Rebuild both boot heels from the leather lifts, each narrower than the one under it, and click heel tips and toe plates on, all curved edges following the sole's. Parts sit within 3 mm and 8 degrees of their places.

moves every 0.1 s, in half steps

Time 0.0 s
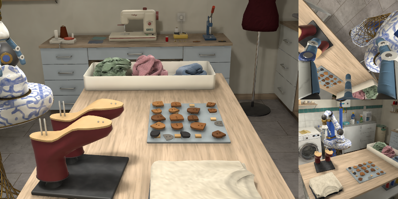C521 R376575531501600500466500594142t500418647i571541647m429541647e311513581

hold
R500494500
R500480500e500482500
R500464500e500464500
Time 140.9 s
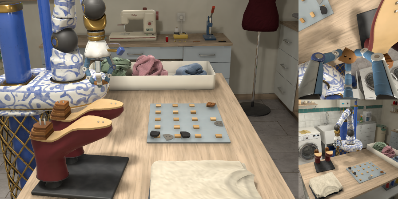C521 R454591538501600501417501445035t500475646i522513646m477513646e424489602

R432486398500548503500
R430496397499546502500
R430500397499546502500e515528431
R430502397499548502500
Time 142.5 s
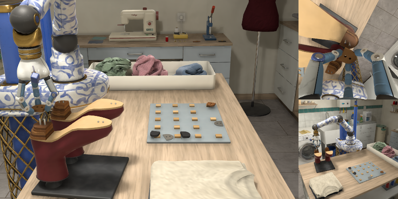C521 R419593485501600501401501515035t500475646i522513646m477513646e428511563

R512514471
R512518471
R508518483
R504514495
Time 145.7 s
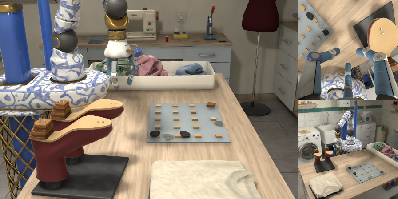C521 R476591536500600500406500466047t500468646i527516647m473516647e437494598

R584528587501474498500
R581530585501474498500
R583532586501474498500
R583536586501474498500
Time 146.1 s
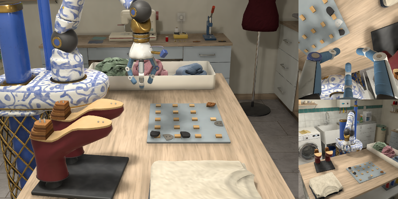C521 R495598556500600500415500448047t500468646i527516647m473516647e443495602

R581536585501476498500
R581536585500476500500
R581536585500474500500
R581536585500474497500
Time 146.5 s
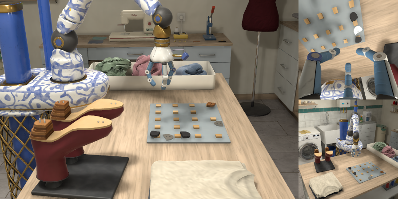C521 R514606575499600500427499432047t500468646i527516647m473516647e454500606

R581536585500476497500
R583536583501474498500
R582536583501474498500
R581536585501474498500
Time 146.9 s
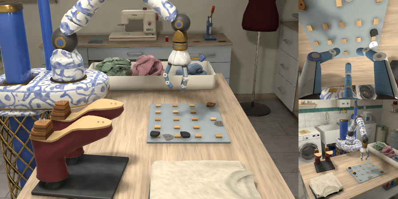C521 R532614593499600500441499419047t500468646i527516647m473516647e466508612

R581538585501474498500
R582538583500476497500
R582540580500476497500
R581544582500474497500
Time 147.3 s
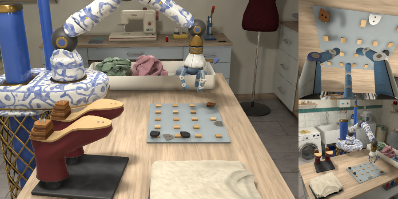C521 R550623612499600500458499409047t500468646i527516647m473516647e479523619

R581550579501474498500
R580554576501476498500
R567558567500482497500
R554560551501488496500
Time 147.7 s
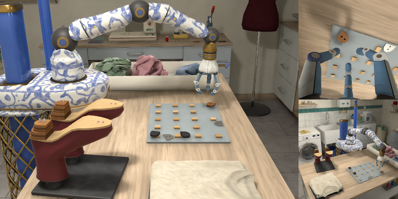C521 R567635630498600499475499403047t500468646i527516647m473516647e491547626

R534550531
R517538513501498498500
R508520503
hold
